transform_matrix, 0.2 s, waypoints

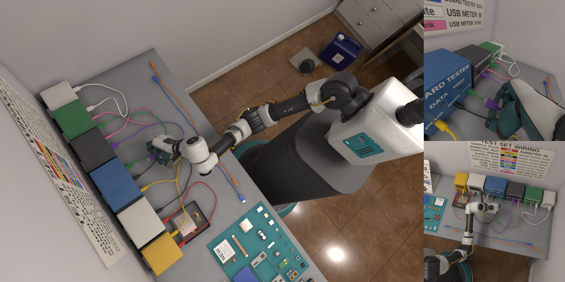R 532 -493 101, 42 -2 -91, -5 -100 0, 7, tips 20 31 107, 18 61 108, 7 45 63, -10 43 56, -22 42 51. Base. Camera 688 -299 1118, -34 -8 -94, -67 72 18
matrix: 0.907 -0.050 0.417 0.532 -0.046 -0.999 -0.022 -0.493 0.418 0.001 -0.908 0.101; gripper: 0.007; thumb: 0.020 0.031 0.107; index: 0.018 0.061 0.108; middle: 0.007 0.045 0.063; ring: -0.010 0.043 0.056; little: -0.022 0.042 0.051
base: 0.000 0.000 0.000

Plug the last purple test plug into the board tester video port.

matrix: 0.902 -0.094 0.421 0.544 -0.083 -0.996 -0.044 -0.500 0.424 0.004 -0.906 0.101; gripper: 0.000; thumb: 0.018 0.042 0.101; index: 0.020 0.049 0.101; ring: -0.011 0.043 0.056
